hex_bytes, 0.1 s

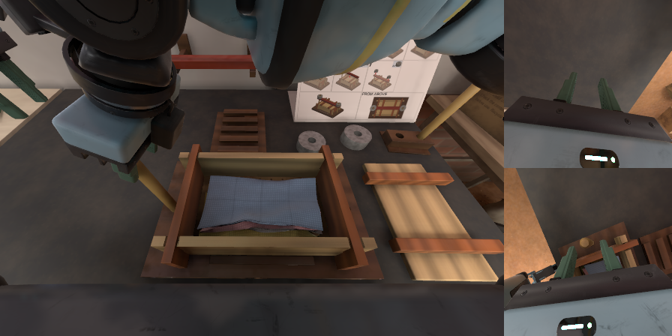R -161 196 153, -44 90 7, 17 1 98, 44. L -417 193 281, 1 100 -1, -2 -1 -100, 40. Base. Head 0 55. Camera 406, 0 82 57, 100 0 0

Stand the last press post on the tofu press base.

7B08317967FE7EA7EE998800800800800800800A1E800800800800800
